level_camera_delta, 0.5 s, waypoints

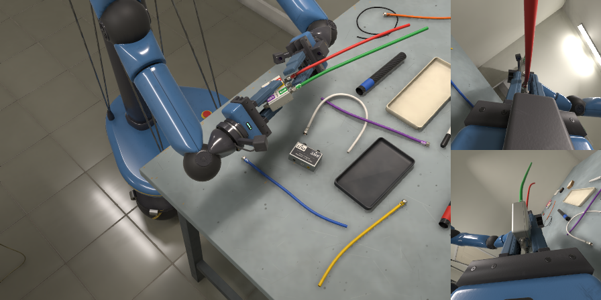R 103 710 629, 71 -15 69, 54 75 -39, 24. L 140 704 669, -41 -26 -87, -53 -71 46, 21. Base. Camera 932, -1 83 56, 100 1 0

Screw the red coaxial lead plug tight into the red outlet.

R500499500500500500477 L499502500553473519500 B500500500
